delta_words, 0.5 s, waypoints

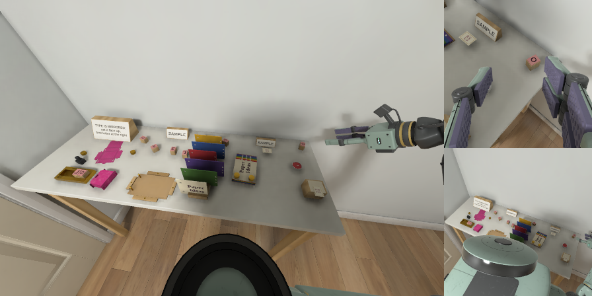R 402 345 391, -42 65 63, 83 0 56, 60. Base. Camera 503, 0 71 70, 100 0 0

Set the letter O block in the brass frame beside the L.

R down 10 away 28 tipnear 1 ccw 7 tipright 1 close 12 B500500500
